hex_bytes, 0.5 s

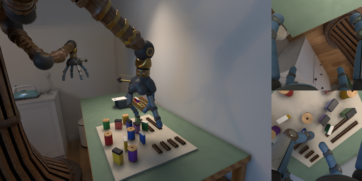R 11 256 636, -9 98 16, 88 0 48, 24, tips 0 -22 179, 146 0 158, 0 22 179, -146 0 158. L -550 156 1276, 0 100 0, 70 0 -71, 195, tips 0 110 179, 110 0 179, 0 -110 179, -110 0 179. Base. Camera 409, -1 24 97, 100 5 0

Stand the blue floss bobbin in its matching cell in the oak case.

58D711A2A8028097F3DFB800800800800800800800800800800800800807801803800800800000800800800800800800800800800800800800800800800
